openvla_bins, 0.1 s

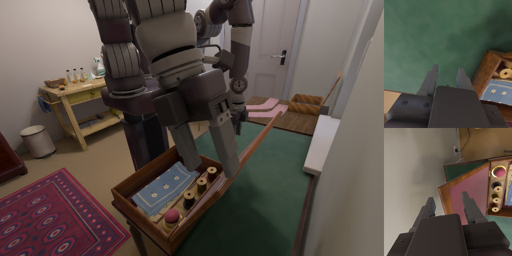R 27 51 254, 32 91 26, -72 6 69, 60. L 185 29 744, 7 88 48, -60 42 -68, 43. Base. Camera 1269, -6 -88 -47

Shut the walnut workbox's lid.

130 136 132 128 128 128 162 128 128 128 128 128 128 116 128 128 128
